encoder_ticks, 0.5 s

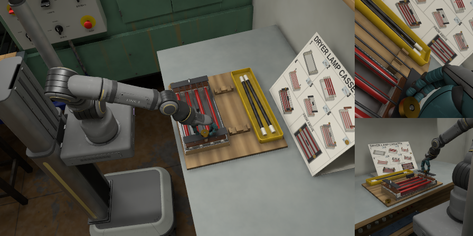R joints 96 27 82 121 -40 24 13, 463 -124 99, -3 0 -100, 100 -6 -3, 34, tips 12 16 104, 20 63 105, 5 63 105. Torso joints 522. Base. Camera 438 -778 1009, -6 63 -78, 99 -8 -13
3145,2354,2984,3428,1588,2320,2194,34,12,16,104,20,63,105,5,63,105,522,0,0,2048

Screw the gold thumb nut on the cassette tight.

3013,2859,3084,3110,1594,2837,1365,34,12,16,104,20,63,105,5,62,105,521,0,0,2048
